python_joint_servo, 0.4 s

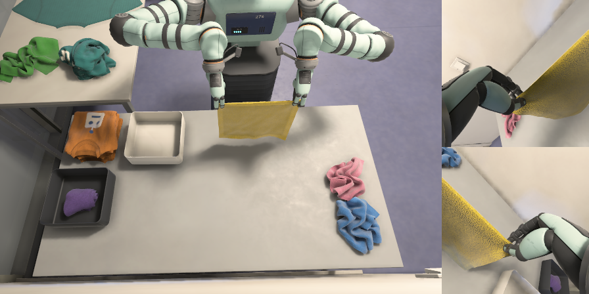R joints 112 67 -70 117 110 -103 109, 512 -124 1062, 0 1 -100, 100 1 0, 0, tips 17 34 104, 19 47 106, 3 43 103. L joints 94 57 -45 117 114 -129 119, 511 122 1062, 0 0 -100, -100 0 0, 0, tips 14 -34 103, 18 -47 105, 3 -46 104. Torso joints 174. Base. Camera 1013 -107 1797, -42 -2 -91, 2 100 -3
right.servo_j([1.952, 1.169, -1.218, 2.049, 1.914, -1.801, 1.897])
right.gripper.move(0.000)
right.move_thumb(0.017, 0.034, 0.104)
right.move_index(0.019, 0.047, 0.106)
right.move_middle(0.003, 0.043, 0.103)
left.servo_j([1.634, 1.001, -0.788, 2.039, 1.996, -2.253, 2.069])
left.gripper.move(0.000)
left.move_thumb(0.014, -0.034, 0.103)
left.move_index(0.018, -0.047, 0.105)
left.move_middle(0.003, -0.046, 0.104)
torso.move(0.174)
base.move(0.000, 0.000, 0.000)

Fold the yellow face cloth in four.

right.servo_j([1.874, 1.153, -1.232, 2.057, 1.807, -1.753, 1.891])
right.move_thumb(0.015, 0.048, 0.098)
right.move_index(0.017, 0.035, 0.101)
right.move_middle(0.003, 0.042, 0.103)
left.servo_j([1.526, 0.965, -0.764, 2.046, 1.885, -2.236, 2.032])
left.move_thumb(0.014, -0.047, 0.098)
left.move_index(0.017, -0.038, 0.101)
left.move_middle(0.004, -0.044, 0.103)
